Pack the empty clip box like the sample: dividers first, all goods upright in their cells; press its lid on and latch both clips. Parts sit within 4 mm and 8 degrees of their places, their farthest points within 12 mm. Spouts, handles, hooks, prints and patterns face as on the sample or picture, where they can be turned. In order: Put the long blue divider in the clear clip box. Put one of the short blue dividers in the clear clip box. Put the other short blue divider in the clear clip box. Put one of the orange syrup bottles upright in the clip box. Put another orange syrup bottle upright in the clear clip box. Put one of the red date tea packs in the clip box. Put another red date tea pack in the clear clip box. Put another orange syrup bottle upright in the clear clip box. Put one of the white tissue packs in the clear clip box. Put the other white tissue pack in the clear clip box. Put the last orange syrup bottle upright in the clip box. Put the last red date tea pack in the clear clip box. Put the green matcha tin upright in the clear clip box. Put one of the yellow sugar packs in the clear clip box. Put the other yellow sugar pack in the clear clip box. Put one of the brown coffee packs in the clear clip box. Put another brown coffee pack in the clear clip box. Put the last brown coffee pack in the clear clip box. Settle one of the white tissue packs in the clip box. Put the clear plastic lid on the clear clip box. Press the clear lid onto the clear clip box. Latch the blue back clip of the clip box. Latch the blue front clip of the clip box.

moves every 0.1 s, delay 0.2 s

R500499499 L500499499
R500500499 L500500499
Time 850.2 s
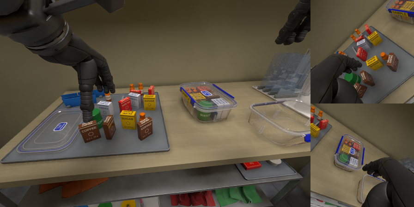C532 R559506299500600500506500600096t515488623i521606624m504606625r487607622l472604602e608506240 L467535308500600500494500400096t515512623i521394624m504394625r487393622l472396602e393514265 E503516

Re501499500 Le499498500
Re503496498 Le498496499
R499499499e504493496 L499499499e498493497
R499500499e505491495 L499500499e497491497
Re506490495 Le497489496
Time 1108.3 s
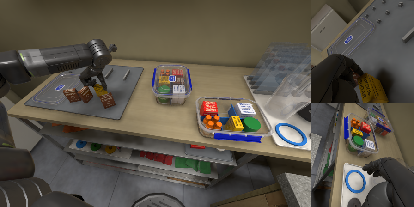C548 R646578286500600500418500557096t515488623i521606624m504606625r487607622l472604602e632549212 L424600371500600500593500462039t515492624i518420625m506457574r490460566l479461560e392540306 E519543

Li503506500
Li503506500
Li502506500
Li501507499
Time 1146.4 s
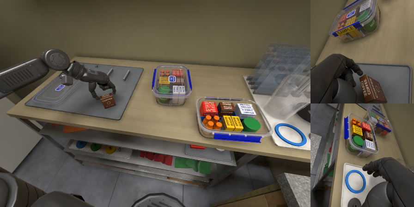C548 R647578286500600500418500557096t515488623i521606624m504606625r487607622l472604602e632549212 L438600355500600500411500454040t515491624i515415625m506457574r490460566l479461560e372552282 E519543

hold
Lt501496500i503506500
hold
Li503506500
Lt500498500i503504500
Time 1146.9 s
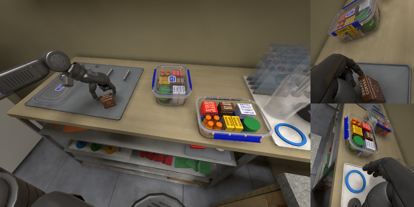C548 R647578286500600500418500557096t515488623i521606624m504606625r487607622l472604602e632549212 L438600355500600500411500454036t515489624i517419625m506457574r490460566l479461560e372552282 E519543

Lt499496500i503506499
Lt498494500i503506499
Lt498492500i502507499
Lt499490500i502507500
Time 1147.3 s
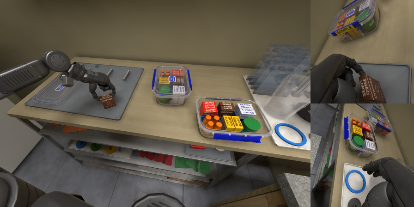C548 R647578286500600500418500557096t515488623i521606624m504606625r487607622l472604602e632549212 L438600355500600500411500454034t514489624i521422625m506457574r490460566l479461560e372552282 E519543

Lt500489500i501506500
Lt501489500i499505500
hold
hold
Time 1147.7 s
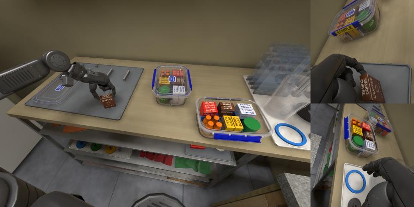C548 R647578286500600500418500557096t515488623i521606624m504606625r487607622l472604602e632549212 L438600355500600500411500454032t512486625i523420626m506457574r490460566l479461560e372552282 E519543

L500493500
L500485500
L500471500
L500461500
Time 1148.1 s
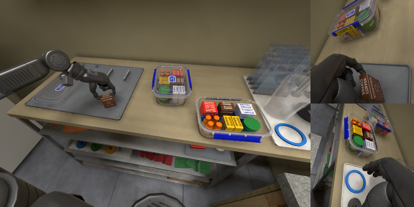C548 R647578286500600500418500557096t515488623i521606624m504606625r487607622l472604602e632549212 L438598355500600500411500454032t512485625i522419626m506457574r490460566l479461560e372552282 E519543

L500453500
L503451499
L516456496500501500500
L533466493500503500500e511492520
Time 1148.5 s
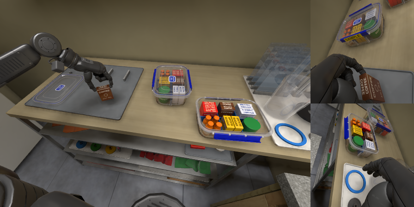C548 R647578286500600500418500557096t515488623i521606624m504606625r487607622l472604602e632549212 L438583355500600501411500454032t512485625i522419626m506457574r490460566l479461560e373551284 E519543

L552480489500505500500e515491526
L563490487500506500500e520490530
L570496486499506500500
L570497486500506500500
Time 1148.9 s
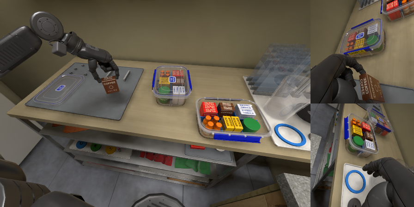C548 R647578286500600500418500557096t515488623i521606624m504606625r487607622l472604602e632549212 L455573352500600501409500458032t512485625i522419626m506457574r490460566l479461560e378548293 E519543

L569497486500506499500
L569498485500507499500
L569498485500507499500e544490536
L569499485500506500500e547490534
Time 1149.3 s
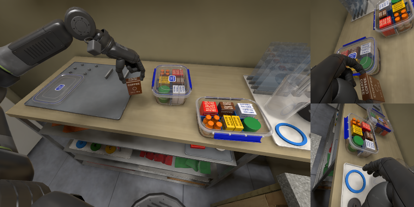C548 R646577286500600500418500557096t515488623i521606624m504606625r487607622l472604602e632549212 L481572346500600500406500466032t512485625i522419626m506457574r490460566l479461560e391545306 E519543

L568498486501506499500e551489531
L568499486500506499500e553491528
L568499486500506499500e558491525
L568499485500506500500e559492521
